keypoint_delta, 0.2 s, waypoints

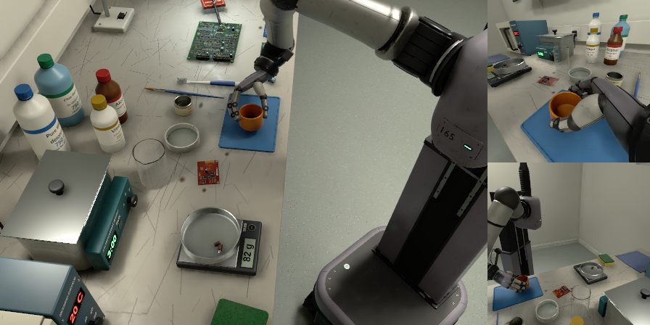R 13 770 793, 10 62 -78, -99 0 -13, 52, tips 13 6 105, 17 70 105, 4 72 105, -10 71 102. Camera 1671, 0 77 64, 100 0 0

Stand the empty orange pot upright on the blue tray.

R500502500485500498514500502t500514499i500493499m500495499r500498500
